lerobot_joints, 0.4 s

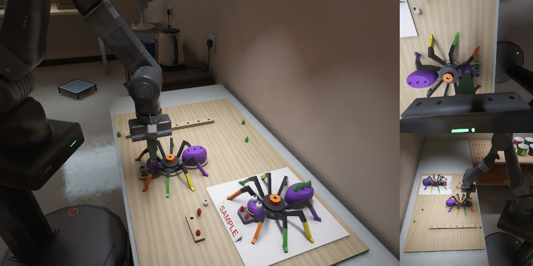R joints -12 40 105 0 35 -108, 469 19 895, 0 0 -100, -86 -50 0, 0. Torso joints 502. Base. Camera 708 -548 1399, -14 81 -57, 98 19 2
{"j1.pos": -11.9, "j2.pos": 40.2, "j3.pos": 105.2, "j4.pos": -0.1, "j5.pos": 34.6, "j6.pos": -108.2, "grip.pos": 0, "t1.pos": 502.3, "forward.pos": 0.0, "left.pos": 0.0, "turn_left.pos": 0.0}

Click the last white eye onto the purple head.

{"j1.pos": -6.9, "j2.pos": 43.8, "j3.pos": 94.6, "j4.pos": -0.1, "j5.pos": 41.6, "j6.pos": -113.2, "grip.pos": 25, "t1.pos": 503.1, "forward.pos": -0.4, "left.pos": 0.1, "turn_left.pos": 0.0}
